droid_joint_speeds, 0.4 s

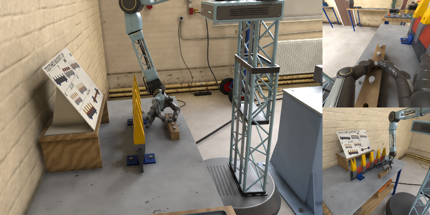R joints 12 96 2 102 -112 -59 76, 371 175 61, -28 88 -38, 96 29 -4, 9, tips 0 -18 175, 30 119 162, 0 14 178, -30 120 161. Torso joints 830. Camera 425 1503 660, -1 -93 -37, -100 2 -4

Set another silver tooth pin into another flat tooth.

[0.00, -0.02, 0.00, 0.02, 0.00, 0.00, 0.00, 1.00, 0.000, 0.000, 0.000, 0.000, -0.027, 0.018, 0.000, 0.000, 0.000, 0.000, -0.025, 0.015, 0.000]
